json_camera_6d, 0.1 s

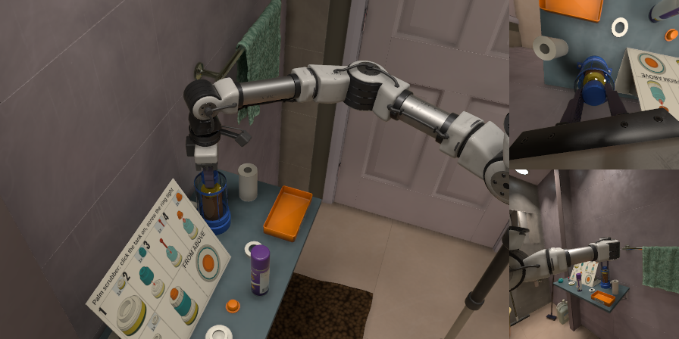R -105 13 1183, 0 69 72, 3 72 -69, 39. Camera 1037, 0 -70 -72
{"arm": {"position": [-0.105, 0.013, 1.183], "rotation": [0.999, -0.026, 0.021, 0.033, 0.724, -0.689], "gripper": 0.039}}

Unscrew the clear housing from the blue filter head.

{"arm": {"position": [-0.106, 0.013, 1.183], "rotation": [0.987, -0.124, 0.104, 0.162, 0.703, -0.693], "gripper": 0.051}}
